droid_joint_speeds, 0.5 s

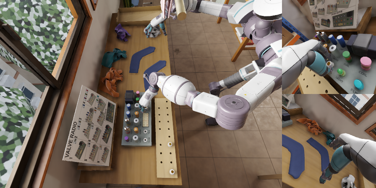R joints 88 58 -39 119 -123 92 -135, 708 -295 1052, 0 0 -100, 100 0 0, 119, tips 21 -14 152, 30 130 154, 6 130 155. L joints 130 39 -116 95 60 -83 114, 834 257 880, 0 0 -100, -61 -79 0, 16, tips 22 -41 153, 33 -78 154, 9 -78 154. Torso joints 397. Base. Camera 817 735 1867, 4 -51 -86, -100 4 -7

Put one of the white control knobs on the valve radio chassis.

[0.00, -0.01, -0.01, -0.02, -0.01, 0.00, -0.01, 0.00, 0.000, 0.000, 0.000, 0.000, 0.000, 0.000, 0.000, 0.000, 0.000, -0.06, -0.02, 0.00, -0.04, -0.04, 0.03, 0.01, 1.00, 0.002, -0.041, -0.019, -0.002, 0.023, -0.007, -0.002, 0.018, -0.008, -0.001, 0.000, 0.000, 0.000]
